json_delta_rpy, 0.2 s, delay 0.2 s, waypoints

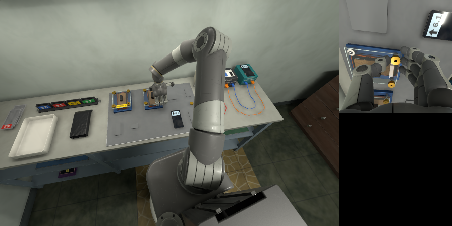R 625 -39 72, 0 0 -100, -99 13 0, 23, tips 0 -24 176, 30 20 178, 0 22 178, -30 21 178. Camera 5 131 894, 50 -20 -84, -36 -93 0

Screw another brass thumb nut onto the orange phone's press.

{"arm": {"position": {"x": 0.3, "y": -0.2, "z": -0.1}, "rotation": {"roll": 0.0, "pitch": 0.0, "yaw": -0.4}, "thumb": {"thumb_x": 0.0, "thumb_y": 2.3, "thumb_z": -1.0}, "index": {"index_x": 0.0, "index_y": 0.1, "index_z": 0.0}, "middle": {"middle_x": 0.0, "middle_y": 0.1, "middle_z": -0.3}, "ring": {"ring_x": 0.0, "ring_y": 1.1, "ring_z": 0.0}}}
